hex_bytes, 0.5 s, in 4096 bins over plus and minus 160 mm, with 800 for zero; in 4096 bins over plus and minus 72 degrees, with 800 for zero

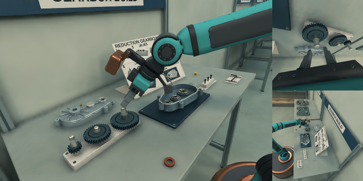R -57 267 495, -62 78 11, -18 0 -98, 39. Camera 382, -4 42 91, 100 8 0

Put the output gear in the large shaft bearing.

80F7FF8267FC7FC806A5E
